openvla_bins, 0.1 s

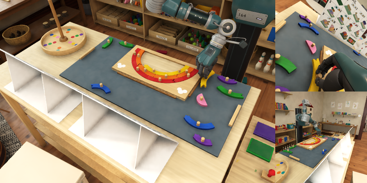R 320 -80 1041, 6 68 73, -76 51 -41, 7, tips 15 35 124, 24 57 126, 6 56 125, -10 41 63, -21 39 57. Base. Camera 780, -6 -68 -73

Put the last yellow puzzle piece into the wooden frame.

122 123 123 128 127 126 0 128 128 128 128 128 128 128 128 128 128 128 128 128 128 128 128 128 128
